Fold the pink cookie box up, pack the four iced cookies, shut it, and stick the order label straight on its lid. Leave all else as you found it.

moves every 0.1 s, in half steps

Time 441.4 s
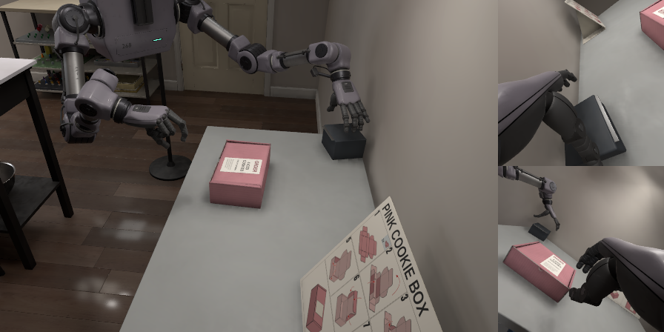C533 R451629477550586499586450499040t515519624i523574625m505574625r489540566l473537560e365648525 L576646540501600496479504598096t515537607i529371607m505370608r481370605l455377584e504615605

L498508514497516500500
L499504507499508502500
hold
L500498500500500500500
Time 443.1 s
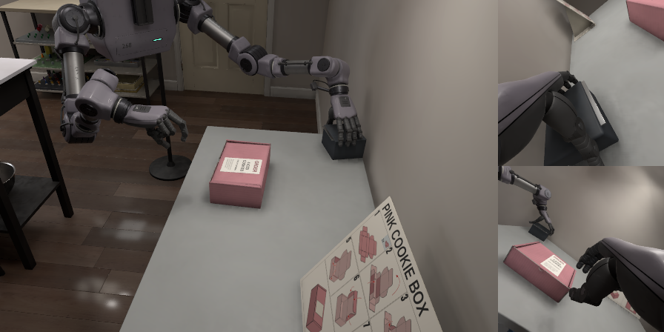C533 R451629477550586499586450499040t515519624i523574625m505574625r489540566l473537560e365648525 L576660542501600495484505599096t515533610i528377611m505374611r482378612l457384593e504617608

hold
L498504496
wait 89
L498496496507500501500
L498492499513500503500
L498490499509500502500t500494503i500501501m500502501r500501501l500501501
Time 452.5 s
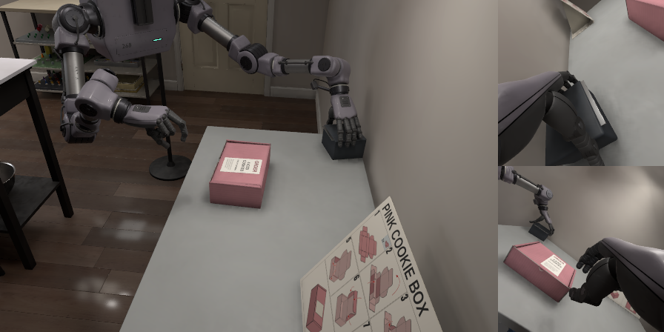C533 R451629477550586499586450499040t515519624i523574625m505574625r489540566l473537560e365648525 L576659542500600501484499599096t515531611i528377612m505374611r482378612l457384593e505614605

Lm500502502r500502501
Lt500497502i500501501l500501501
L500500500t500497502i500502501m500501501r500501501l500501501
Lt500496503i500502502m500502501r500501501
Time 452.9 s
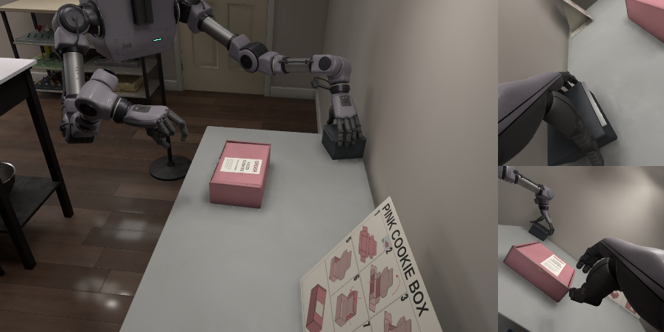C533 R451629477550586499586450499040t515519624i523574625m505574625r489540566l473537560e365648525 L576658542500600502484498599096t515527614i528378613m505376613r482380613l457385594e505613605

Lt500496503i500503502l500501501
Lt500499501i500501501m500501501
Lr500501501l500501501
L500502500
L499502504
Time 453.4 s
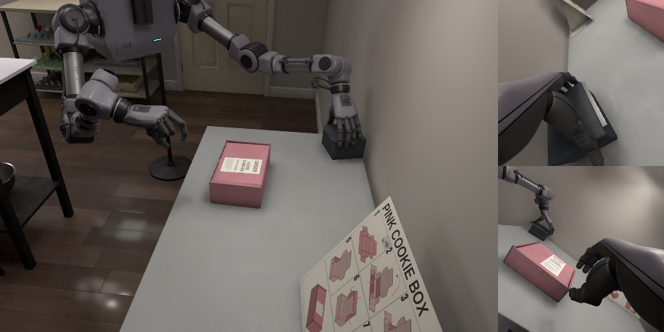C533 R451629477550586499586450499040t515519624i523574625m505574625r489540566l473537560e365648525 L576658542500600502484498599096t515525615i528380614m505378614r483381614l458387595e505613605

L499502507r500501500
Lt500499501
Lt500498501i500502501m500501500r500503501
Lt500497502r500502501
Lt500497502i500503502m500501501
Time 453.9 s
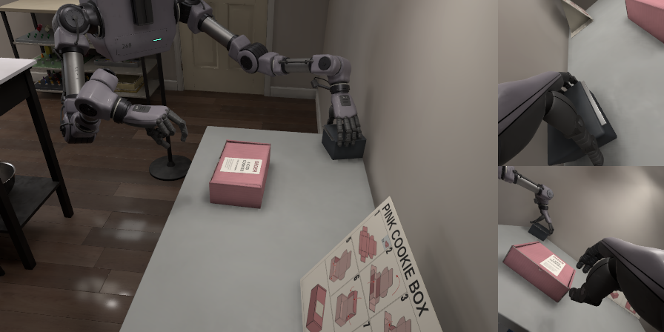C533 R451629477550586499586450499040t515519624i523574625m505574625r489540566l473537560e365648525 L576658543500600502484498599096t515523618i528379614m505378614r483380614l458387595e505614605

Lt499496502i500504502m500501501l500501501
Lt499494503i500506504m500503503r500503501l501502502
Lt500492504i500508505m500505503l501503503
Lt500492503
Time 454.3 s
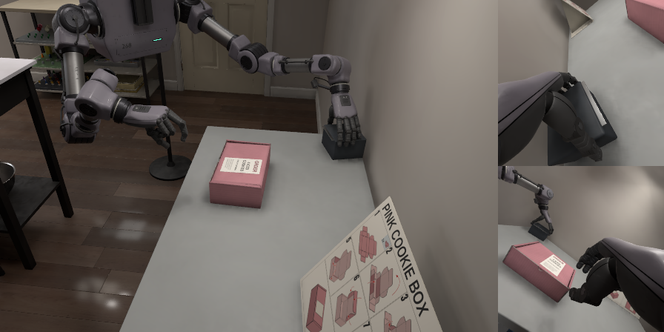C533 R451629477550586499586450499040t515519624i523574625m505574625r489540566l473537560e365648525 L576658543500600501484499599096t515518621i528380615m505381617r483381614l458389597e505614605

Lt500493502i500508504
Lt500492502
L500504503t500491503i500510504m500504501r500503501
Lt500490503i499511505m500505502l500501501
Lt500489503
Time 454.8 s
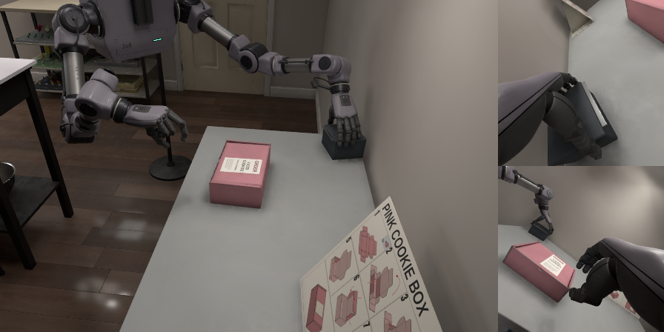C533 R451629477550586499586450499040t515519624i523574625m505574625r489540566l473537560e365648525 L576658542500600501484499599096t515516621i527382616m505382618r483382614l459391598e505614605

Lt500486504
Li500511504
Li500511505m500505502
Li500511505
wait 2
L495502503503504500500
L488502505503510500500
L480502504503516500500
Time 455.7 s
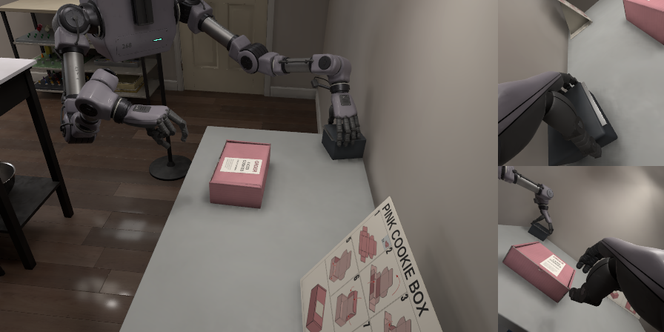C533 R451629477550586499586450499040t515519624i523574625m505574625r489540566l473537560e365648525 L575658543500600501486499599096t515515621i527381616m505382618r483382614l459391599e504615606

L470504504502520501500
L463504503502522501500
L461504503502524501500t504487503i500513505m500505501r500503502
L461506503502526501500
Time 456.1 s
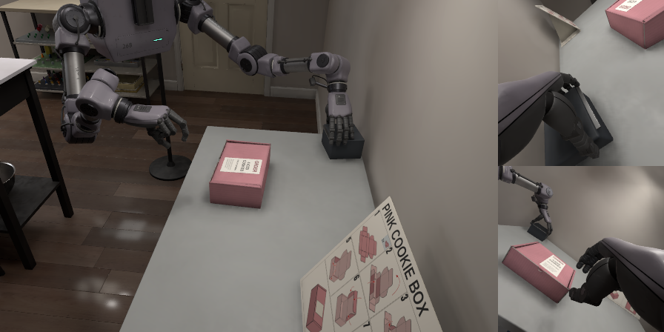C533 R451629477550586499586450499040t515519624i523574625m505574625r489540566l473537560e365648525 L570657543501600501500499600096t512513622i527388619m505381618r483383614l459391599e504617607

L469506502502522501500t505488503i500506502m500507502r500504502l500501501
L480504499502514501500t503489502i500505502m500512504r500506502l501503502
Lt501488502m500508503r500503501
Lt501488502i500503502
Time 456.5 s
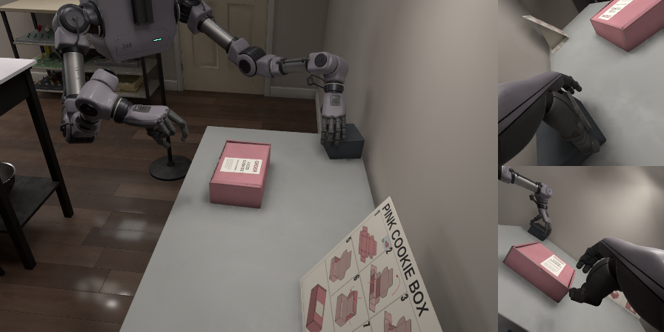C533 R451629477550586499586450499040t515519624i523574625m505574625r489540566l473537560e365648525 L567658544501600502510498599096t515508622i526396622m505390621r483381614l459394601e503618607

Lt501487502i500504502m500504502r500503501l500502501
L498500499t501481504i500508504m500508504l501504503
Ll501506504
Lt501481504i500506503
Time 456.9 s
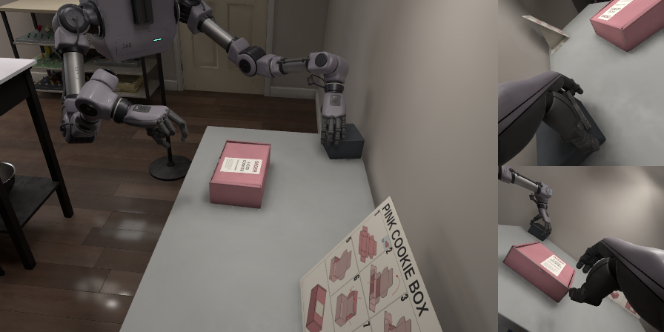C533 R451629477550586499586450499040t515519624i523574625m505574625r489540566l473537560e365648525 L567658544500600503511497599095t515507623i525403626m505392623r483380614l460396602e503618607

Lm500506502
Lt500483503m500505502l500502501
Lt500493502i500500499m500502501r500501501l500501500
Lt500500499i500498499m500501500r500500499l500499499
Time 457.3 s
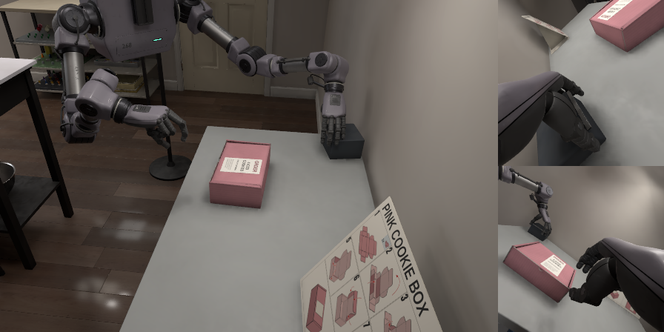C533 R451629477550586499586450499040t515519624i523574625m505574625r489540566l473537560e365648525 L567658544501600503511497599095t515509624i525406627m505391624r482380614l460398603e503618607

Lt500500499i500497499m500500499r500499499l500499500
Lt500500499i500497500l499497498
Li500498500m500499499r500498499
L498502499t500502499i500497500m500497498r500497498
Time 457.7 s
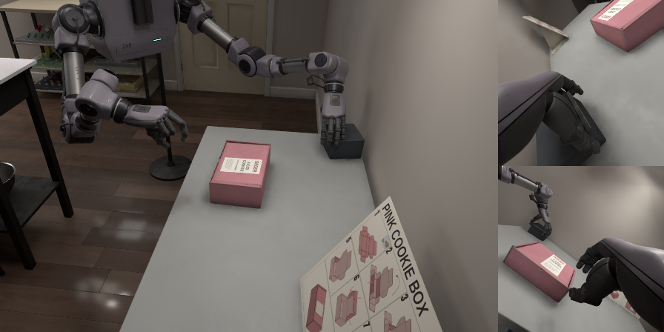C533 R451629477550586499586450499040t515519624i523574625m505574625r489540566l473537560e365648525 L567658544501600502510498599096t515510622i525402626m505391623r482379612l460396602e503618607

Lt500508497i501493498m500493496r499494495l499495497
Lt500515494i502486493m500490493r499493493l498489492
Lt500516493i502482490m500488492r499491491l497486488
Lt501514491i502481488m500488492l498491492
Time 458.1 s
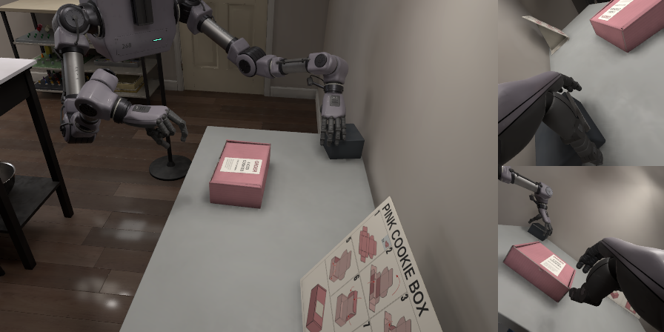C533 R451629477550586499586450499040t515519624i523574625m505574625r489540566l473537560e365648525 L566658544500600502511498599096t515524617i527389621m505380616r481371605l458386594e503618607

Lt500513491i502484489m500489492l498493493
Lt500512491m500494495
Lm500498498l499497496
Lt500501498m500501501
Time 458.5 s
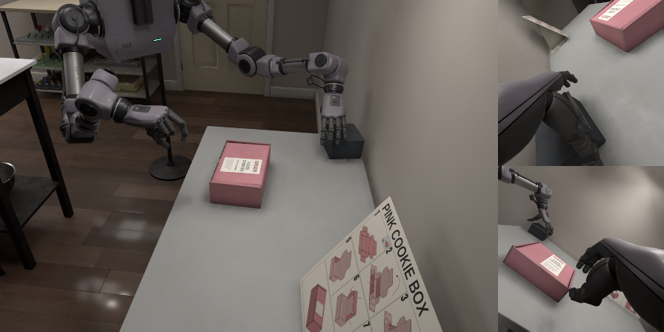C533 R451629477550586499586450499040t515519624i523574625m505574625r489540566l473537560e365648525 L566658544500600502511498599096t515535610i528373610m505370609r481367602l456380588e503618607

Lt500499499
hold
L498490499
L497478497
L496456499t500501499r500500501
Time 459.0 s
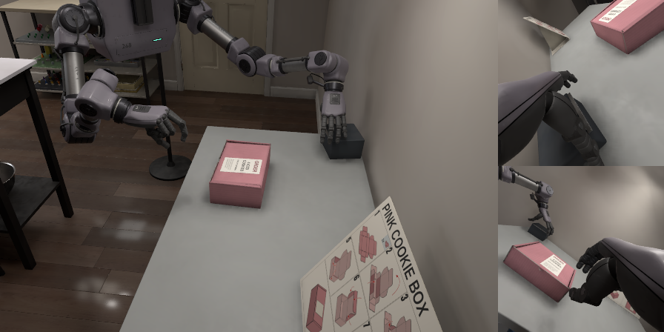C533 R451629477550586499586450499040t515519624i523574625m505574625r489540566l473537560e365648525 L566656543500600502510498599096t515533610i528373610m505372610r481367601l456381589e503618607

L495434503497500500500r500501501
L480434517489496501500r500502502
L460446534482492503500r500503502
L443462546479490503500r500503503
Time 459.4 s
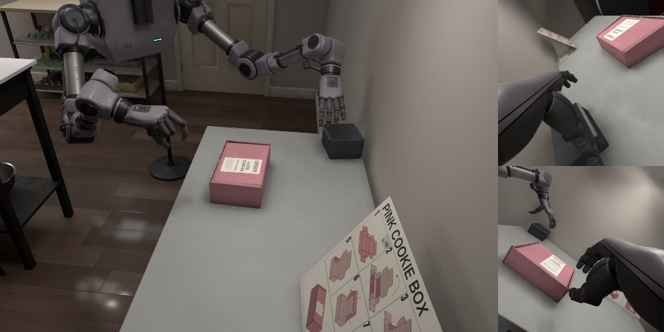C533 R451629477550586499586450499040t515519624i523574625m505574625r489540566l473537560e365648525 L562642547500600494507506600096t515534609i528373610m505372610r481369603l456381589e503625614

L440468546479490503500r500503503
L438474547479492503500
L436482548480494502500
L433488551482494503500
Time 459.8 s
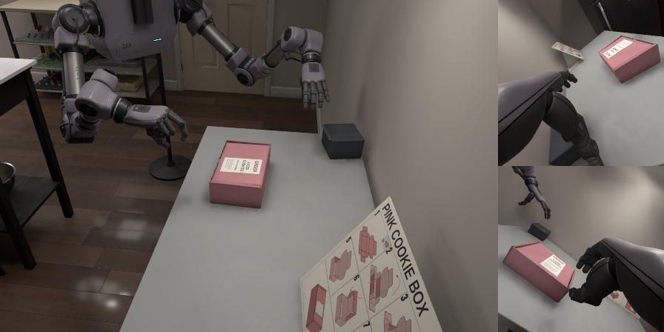C533 R451629477550586499586450499040t515519624i523574625m505574625r489540566l473537560e365648525 L548636556502598479501521598096t515534609i528373610m505372610r482372606l456381589e500639635

L433488551482494503500
L433486551482496503500
L433486551482496503500
L434486549482494503500
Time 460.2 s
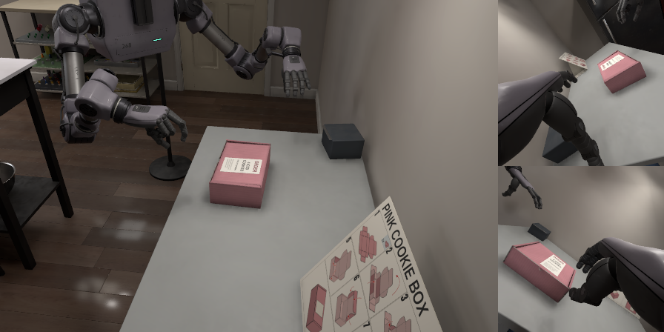C533 R451629477550586499586450499040t515519624i523574625m505574625r489540566l473537560e365648525 L535633566502595468497532595096t515534609i528373610m505372610r482372606l456381589e498641664

L436488548483494501500
L454492532489498501500
hold
hold
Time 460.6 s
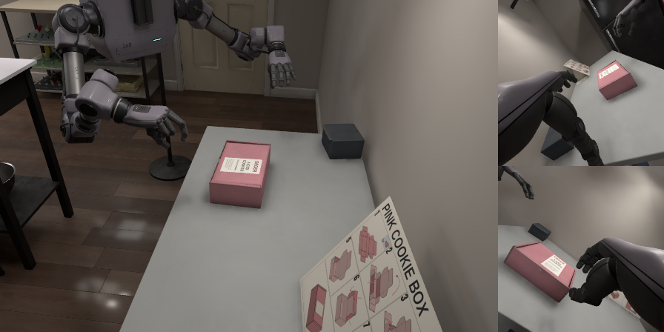C533 R451629478550586499586450499040t515519624i523574625m505574625r489540566l473537560e365648525 L524631574504591459494541591096t515534609i528373610m505372610r482372606l456381589e498630686

L500500497499500502500
hold
hold
hold
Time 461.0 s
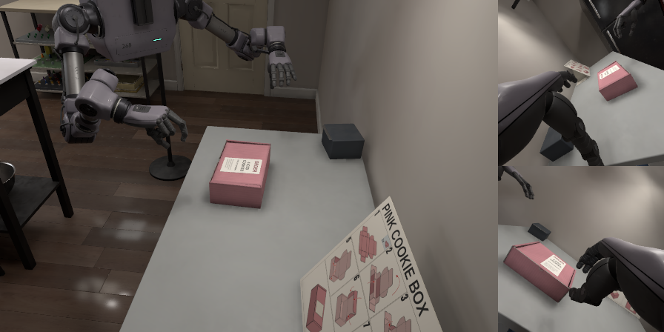C533 R451629477550586499586450499040t515519624i523574625m505574625r489540566l473537560e365648525 L524631573503591458494542590096t515534609i528373610m505372610r482372606l456381589e498630686

hold
hold
hold
hold
